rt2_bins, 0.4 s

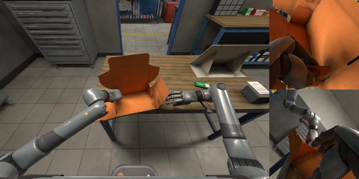R 477 -227 869, 13 71 -69, -19 70 69, 76, tips 17 0 124, 28 94 125, 6 92 124, -17 95 121. L 522 124 842, 44 18 -88, -42 91 -2, 0, tips 14 -41 123, 24 -53 125, 6 -54 123, -14 -42 56. Base. Head 0 49. Camera 127 0 1390, 66 0 -75, 0 -100 0

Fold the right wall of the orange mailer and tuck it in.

0 154 142 143 103 155 145 25 128 128 128 128 128 128 128 131 128 128 127 128 128 128 128 128 128 128 255 128 128 128 128 128 128 128 128 128 128 128 128 128 128 128 128 128
